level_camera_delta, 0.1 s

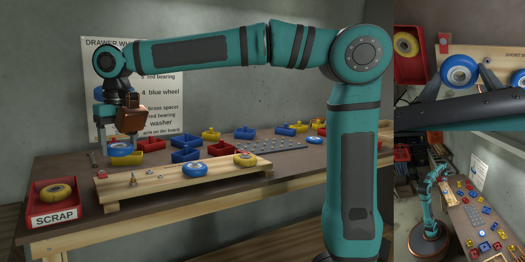R -207 217 692, -1 100 1, 74 0 67, 74. Base. Camera 345, 0 24 97, 100 -1 0

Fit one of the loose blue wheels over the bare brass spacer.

R538513465499490499490 B500500500
